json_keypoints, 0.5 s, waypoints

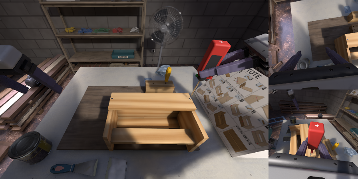R 457 -237 340, 28 78 -56, 94 -34 0, 42. L 414 325 290, 34 0 -94, 0 -100 0, 112. Base. Head 0 43. Camera 153 0 531, 73 0 -68, 0 -100 0
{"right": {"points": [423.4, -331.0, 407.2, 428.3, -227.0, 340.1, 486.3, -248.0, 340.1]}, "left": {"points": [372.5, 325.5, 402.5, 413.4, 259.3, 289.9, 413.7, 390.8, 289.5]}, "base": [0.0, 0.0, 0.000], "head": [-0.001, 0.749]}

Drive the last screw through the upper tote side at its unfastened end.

{"right": {"points": [423.5, -331.5, 401.8, 433.1, -229.1, 334.7, 481.9, -246.8, 334.8]}, "left": {"points": [372.3, 325.6, 402.6, 413.2, 259.4, 290.1, 413.4, 390.9, 289.6]}, "base": [0.1, 0.0, 0.000], "head": [0.002, 0.749]}
